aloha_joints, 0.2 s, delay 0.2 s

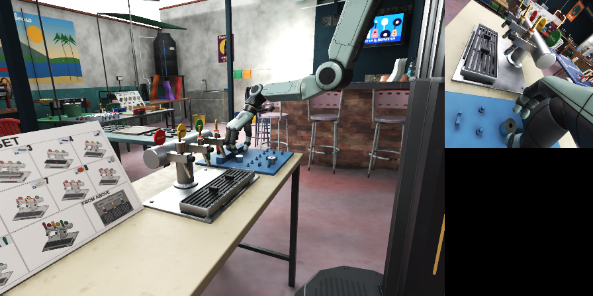R joints 30 11 74 37 -79 -84, 542 -125 853, 0 -1 -100, 67 75 0, 40, tips 19 27 148, 31 86 150, 8 86 150, -14 49 80. Torso joints 824. Base. Camera 261 948 1149, 31 -92 -25, -95 -31 -4
[0.524, 0.201, 1.291, 0.637, -1.378, -1.458, 0.35, 0.019, 0.027, 0.148, 0.031, 0.086, 0.150, 0.008, 0.086, 0.150, -0.014, 0.049, 0.080, 0.824, 0.000, 0.000, 0.000]

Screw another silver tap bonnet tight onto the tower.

[0.520, 0.230, 1.175, 0.656, -1.327, -1.522, 0.35, 0.019, 0.027, 0.148, 0.031, 0.086, 0.150, 0.008, 0.086, 0.150, -0.014, 0.049, 0.080, 0.824, 0.000, 0.000, 0.000]
